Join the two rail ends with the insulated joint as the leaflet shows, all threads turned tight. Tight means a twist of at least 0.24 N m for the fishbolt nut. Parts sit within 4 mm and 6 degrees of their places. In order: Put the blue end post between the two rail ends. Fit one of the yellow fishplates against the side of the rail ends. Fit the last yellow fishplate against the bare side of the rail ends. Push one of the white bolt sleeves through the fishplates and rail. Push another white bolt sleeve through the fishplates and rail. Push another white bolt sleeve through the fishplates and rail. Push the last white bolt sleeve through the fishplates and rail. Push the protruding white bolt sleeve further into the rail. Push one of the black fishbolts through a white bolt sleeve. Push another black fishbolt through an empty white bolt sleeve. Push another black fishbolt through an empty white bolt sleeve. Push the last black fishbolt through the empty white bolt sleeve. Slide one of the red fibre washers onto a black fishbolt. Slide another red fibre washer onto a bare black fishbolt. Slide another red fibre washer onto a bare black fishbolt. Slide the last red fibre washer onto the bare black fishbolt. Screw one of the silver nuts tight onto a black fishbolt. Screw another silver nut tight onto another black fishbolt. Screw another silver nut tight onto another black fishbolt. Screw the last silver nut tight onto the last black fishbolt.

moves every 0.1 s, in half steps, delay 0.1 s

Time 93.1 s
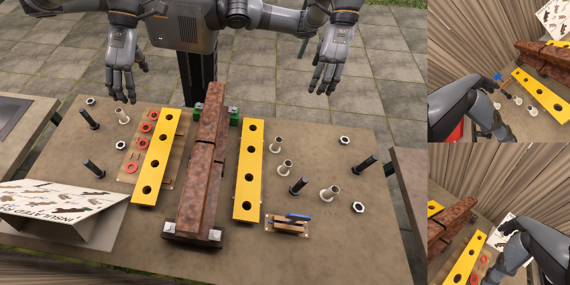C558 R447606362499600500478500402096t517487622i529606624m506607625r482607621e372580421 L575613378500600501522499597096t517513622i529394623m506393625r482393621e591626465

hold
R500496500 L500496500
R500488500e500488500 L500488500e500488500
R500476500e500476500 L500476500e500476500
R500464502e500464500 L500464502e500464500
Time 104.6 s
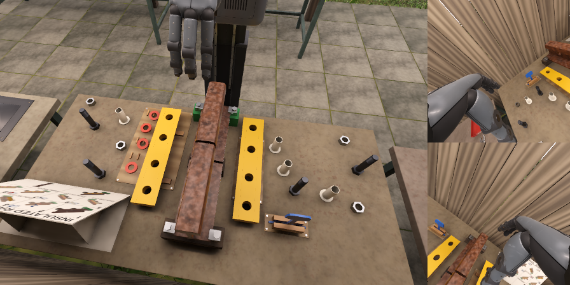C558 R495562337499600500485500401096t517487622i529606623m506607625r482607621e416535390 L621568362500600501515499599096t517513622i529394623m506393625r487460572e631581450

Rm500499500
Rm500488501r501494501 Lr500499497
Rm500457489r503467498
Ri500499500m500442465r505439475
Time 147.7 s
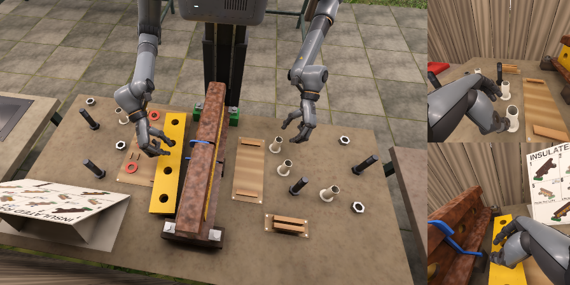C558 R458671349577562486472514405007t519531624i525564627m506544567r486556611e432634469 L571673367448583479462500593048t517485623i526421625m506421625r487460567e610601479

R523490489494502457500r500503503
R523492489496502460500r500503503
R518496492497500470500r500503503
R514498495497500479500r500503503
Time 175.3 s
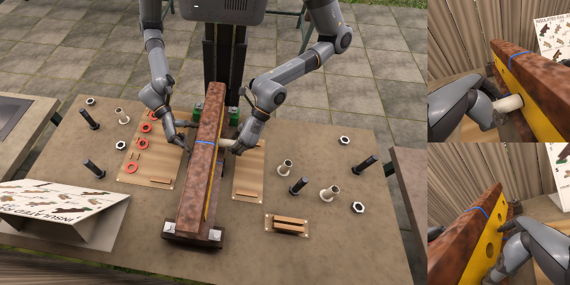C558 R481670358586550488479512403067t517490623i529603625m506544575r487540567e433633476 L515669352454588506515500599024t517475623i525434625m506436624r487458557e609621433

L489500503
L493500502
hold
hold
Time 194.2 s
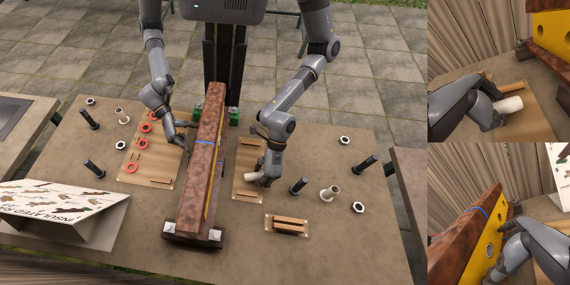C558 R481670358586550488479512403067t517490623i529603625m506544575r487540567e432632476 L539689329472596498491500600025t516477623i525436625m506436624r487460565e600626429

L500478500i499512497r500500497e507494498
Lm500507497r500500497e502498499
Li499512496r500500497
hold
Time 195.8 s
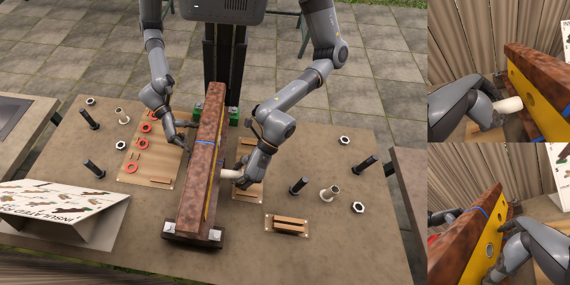C558 R481670358586550488479512403067t517490623i529603625m506544575r487540567e433633476 L515669322448586506510499599024t516477623i525436625m506437624r486457556e600622414

hold
L500500500
hold
L498500501
L489498503
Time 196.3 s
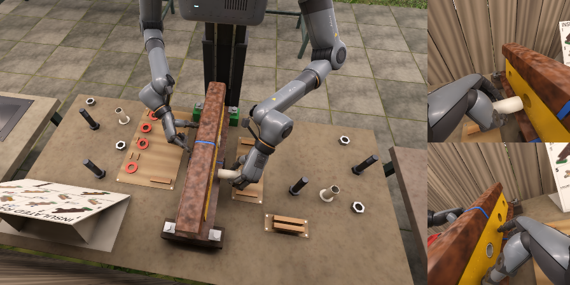C558 R481670358586550488479512403067t517490623i529603625m506544575r487540567e433633476 L514669322448585506510499599024t516477623i525436625m506437624r486457556e599623413

L480496505500502498500
L476496504
L476498504t504481495i499512496m500506498
L481500503
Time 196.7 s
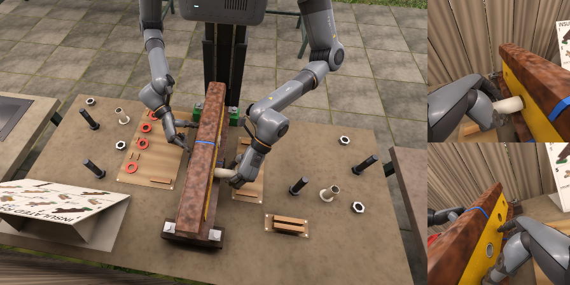C558 R481670358586550488479512403067t517490623i529603625m506544575r487540567e433633476 L511669323449586506511499599024t516477623i525436625m506437624r486457556e597624413

L485500502
hold
hold
L500500500
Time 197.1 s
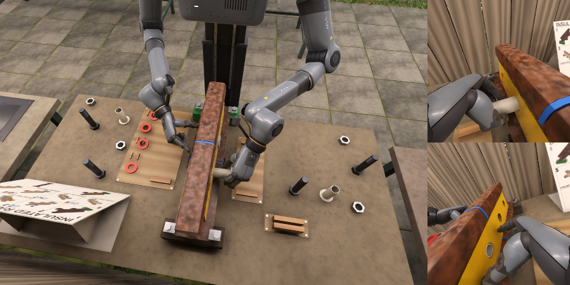C558 R481670358586550488479512403067t517490623i529603625m506544575r487540567e433633476 L507669323449586506511499599024t517477623i525436625m506437624r486457556e594625412

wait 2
L494498500
L489498501
L483500504
L478500505t502481496i499513496
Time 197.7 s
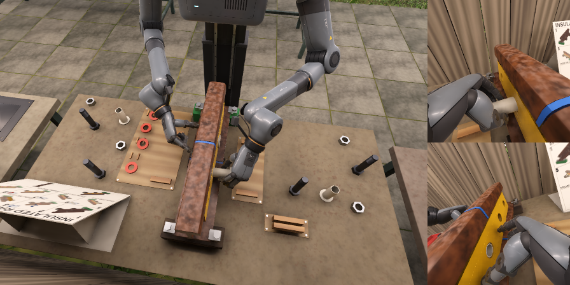C558 R481670358586550488479512403067t517490623i529603625m506544575r487540567e433633476 L506669323449586506511499599024t517477623i525436625m506437624r486457556e593626412

L479500503
L485500502
hold
hold
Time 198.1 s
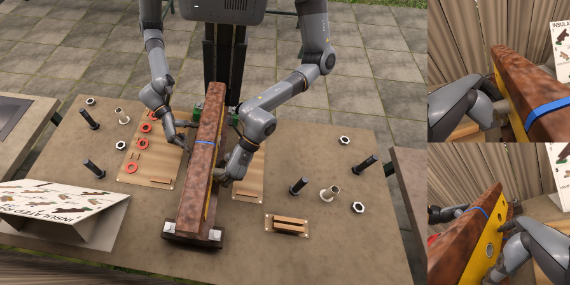C558 R481670358586550488479512403067t517490623i529603625m506544575r487540567e433633476 L502669324449586506511499599024t517477624i525436625m506437624r486457556e591627412

hold
hold
L498500501t501486497i499510497m500504499
Lt500495499i500503499m500501500
Lt500501500i500499500m500499500
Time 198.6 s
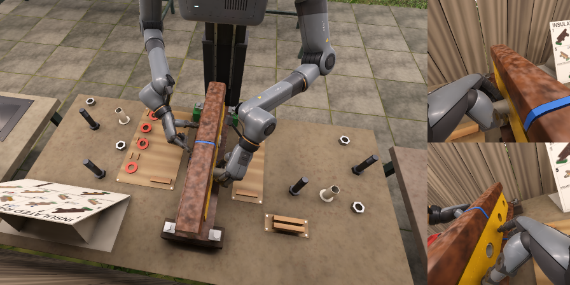C558 R481670358586550488479512403067t517490623i529603625m506544575r487540567e433633476 L502669324449586506511499599024t517477624i525436625m506437624r486457556e591627412

hold
Lt501501500i500498500m500498500
Lt501502500i500497500m500497500
Lt501505500i501492500m500493500r500501502
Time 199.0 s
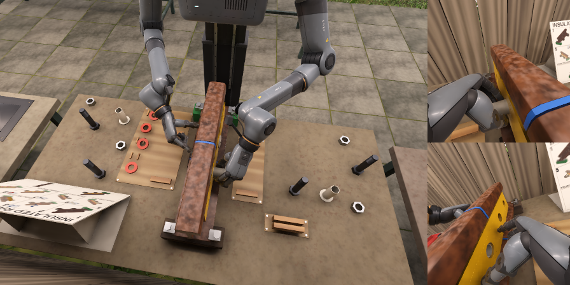C558 R481670358586550488479512403067t517490623i529603625m506544575r487540567e432633476 L502669324449586506511499599028t517479624i525435625m506435624r486457556e591627412

Lt500505500i501488500m500492500r500501505
Lt500502500i501487500r500501505
Lt500498500i501489500r500501505
L496498499t500497500r500501505
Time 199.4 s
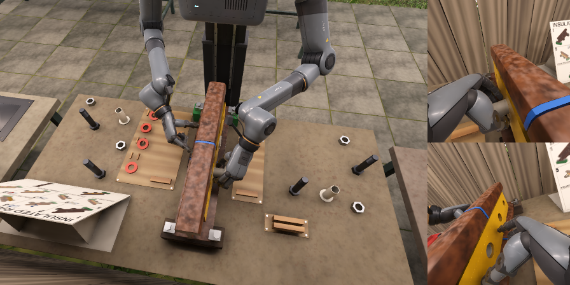C558 R481670358586550488479512403067t517490623i529603625m506544575r487540567e432633476 L502669324449586506511499599040t517484624i526427624m506427624r487458560e591627412

L496492499r500501505
L498482500r500501504
L500468500i500499500
L500460500i500501500
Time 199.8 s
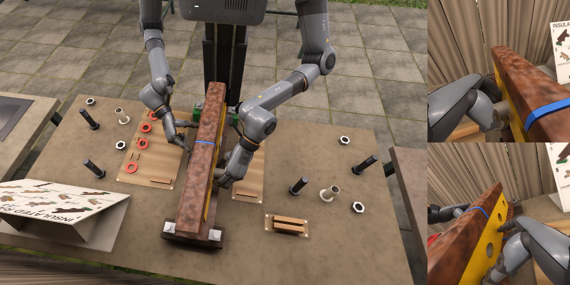C558 R481670358586550488479512403067t517490623i529603625m506544575r487540567e433633476 L502667324449586506510499599041t517481624i526421624m506426625r487459566e591627412

L502464500i500502500
L502474500i500503501
L500486500i500503501
Li500503500
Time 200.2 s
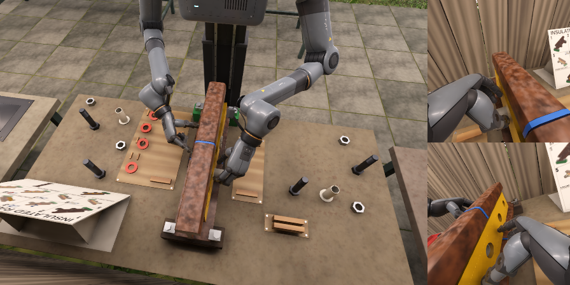C558 R481670358586550488479512403067t517490623i529603625m506544575r487540567e432633476 L503660324449586506511499599040t517481624i526423625m506426625r487460567e593625411

Li500503500
Li500503500
Li500503500
hold
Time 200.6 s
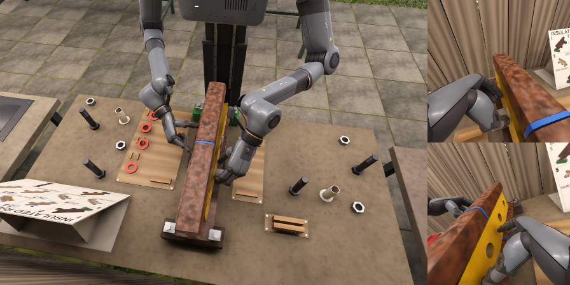C558 R481670358586550488479512403067t517490623i529603625m506544575r487540567e432633476 L503660324449586506511499599039t517481624i526424625m506426625r487460567e593625411

L500500502500500502500t500496500i499506499m500504500
L512502501499496506500t500495500i499507500m500505500
L529502499499494510500t500495500m500505500
L550506496500490515500t500495500i500505500m500505500
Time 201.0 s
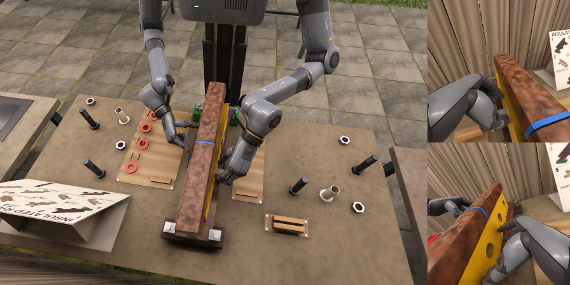C558 R481670358586550488479512403067t517490623i529603625m506544575r487540567e433633476 L505660324446584505509500600031t517478624i526430625m506430625r487460567e595626413

L559506494500486516500t500495500i500504500m500504500e532494537
L552516497500488515500t499500500i500502500m500501500
L533526498501492513500t500495499i500504499m500502499r500500499
L511538499t500498500i500501500m500501500r500501500
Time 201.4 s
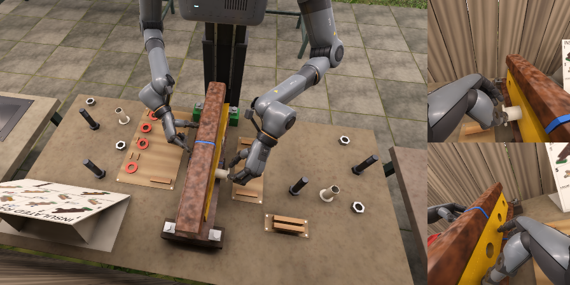C558 R481670358586550488479512403067t517490623i529603625m506544575r487540567e432633476 L515662323437578500500500600024t517474624i525434625m506434625r487460567e600625420

L492542500t500494499i500503499m500503499r500500499
L481532503t501491498i500504499m500504499r500500497
L474516504t500501500i500499500m500500501r500499500
L470506505t500503501r500500501
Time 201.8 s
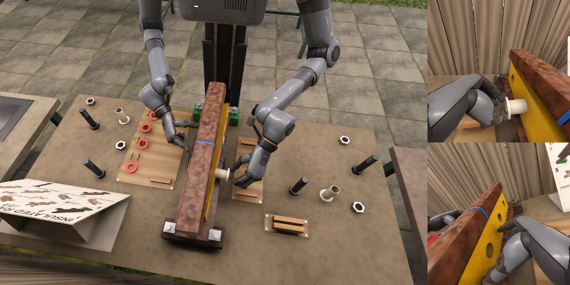C558 R481670358586550488479512403067t517490623i529603625m506544575r487540567e433633476 L514669323436577500499500600015t517468623i525437624m506436624r487460565e597627421

L468500504m500498501
L472500505
L481500503
L489500501500498500500
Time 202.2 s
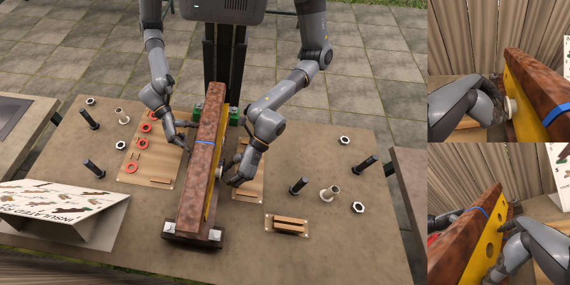C558 R481670358586550488479512403067t517490623i529603625m506544575r487540567e433633476 L507670324436577500499500600020t517471624i525435625m506435625r487460566e591630421

hold
hold
L491500502
L481500503
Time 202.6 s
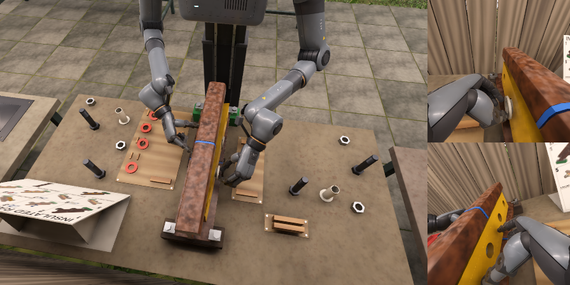C558 R481670358586550488479512403067t517490623i529603625m506544575r487540567e433633476 L507670324436577499498500600020t517471624i525435625m506435625r487460566e590630421

L476500504
L478500505
L480500505t502501500
R496500501 L483500504
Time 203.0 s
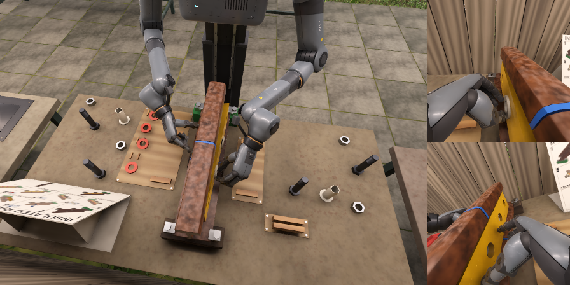C558 R482670358586550488479512403067t517490623i529603625m506544575r487540567e432633476 L504670324436577499498500600019t515470623i525435625m506435625r487460566e588631421

L483500504t504502500
L483500504500502502500
hold
Lt505502501
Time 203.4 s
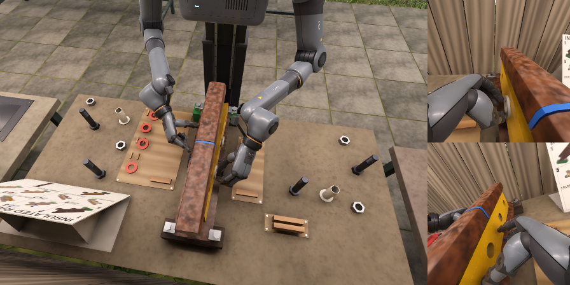C558 R482670358586550488479512403067t517490623i529603625m506544575r487540567e432632476 L504670324436577499498500600019t515471623i525435624m506435625r487460566e588631421

L484500504
Lt505502501
hold
Lt506502501
L486500505
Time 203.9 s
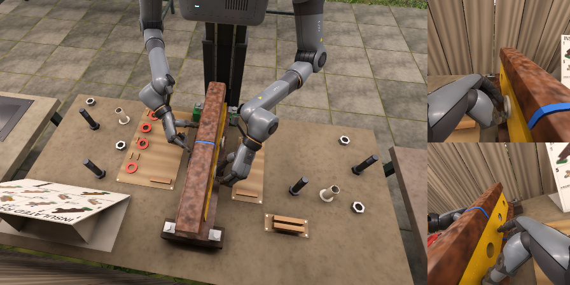C558 R481670358586550488479512403067t517490623i529603625m506544575r487540567e432632476 L503669324436577499498500600020t515471623i525435624m506435625r487460566e588631421

R498500500 L489500503
hold
Lt506503501
L491498502t506507501i500496501m500496500
R500500500500498500500 L504492501t506514501i501489501m500490500
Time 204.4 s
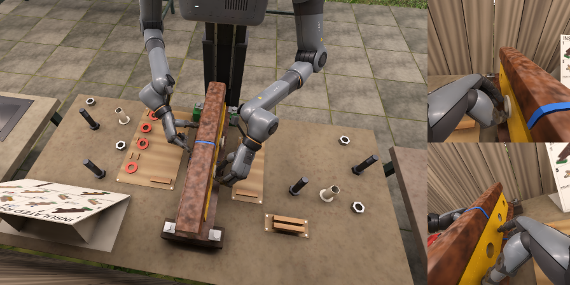C558 R481670358586550488479512403067t517490623i529603625m506544575r487540567e432633476 L503670324436577499499500600019t516471623i525435625m506435625r487460566e588631421

R502500499500496500500 L521486497t506521500i501486500m500486500
R506500500500496500500 L551480494500502500500t504520499
R509500498500496500500 L581476490500504498500t498508499
R511498497500494500500 L602478487500508498500t495498500i500499500e589440490
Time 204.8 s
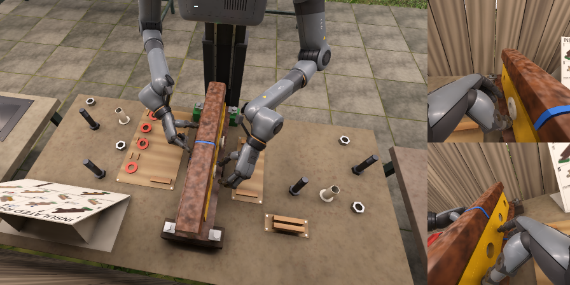C558 R482670358586550489481512403067t517490623i529603625m506544575r487540567e432633475 L510666323436577500500500600053t522491624i526421625m506422625r487460566e597627421

R513498497500494500500 L611480485500510498500t495494500e597424485
R515498498498494500500 L615482486499512498500
R517498496498492500500 L615484486499512496500
L617486486501512496500
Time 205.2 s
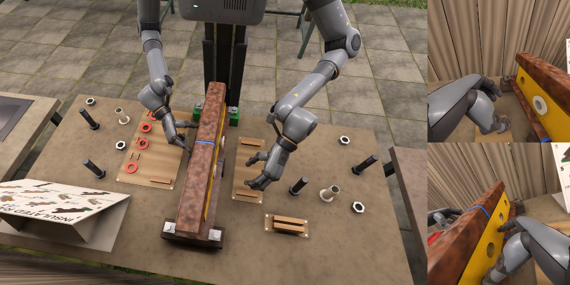C558 R482670357586550491483512402068t517490623i529604624m506544575r487540567e431633474 L530663321438578504507501600049t517487624i526421625m506421625r487460566e612614418

Ri500498500 L617492485500512498500
L620500483500512498500
Ri500498501 L618504483501512496500e521448491
L614510484501512496500
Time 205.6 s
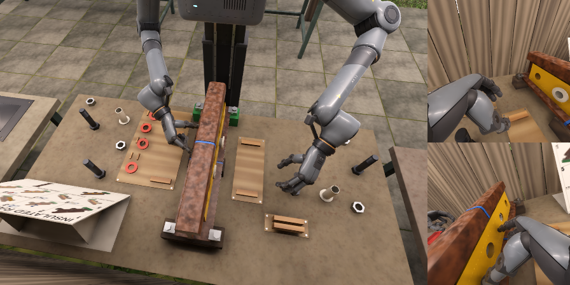C558 R482670357586550491483511402068t517490623i529604624m506544575r487540567e430633474 L555661318441580508515501599049t517486623i526421625m506421625r487460566e624593414

L613518487500514498500
Ri500498501 L613522487500514498500
R519498497500494500500 L611528487500514498500
Ri500497501 L611532485500512498500
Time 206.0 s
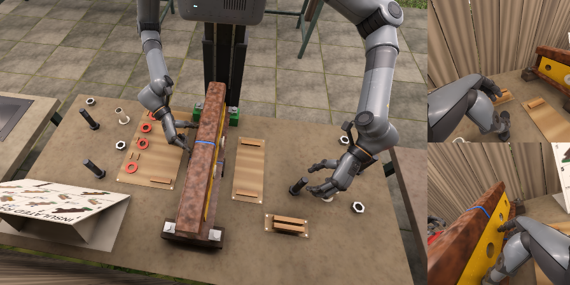C558 R482670357586550491483511402068t517490623i529603624m506544575r487540567e431633474 L580664316444581514524500597049t517486623i526421625m506421625r487460566e624594415

L609534486501512496500
L602532487499512496500
L590528488499510498500
L566522494500506498500
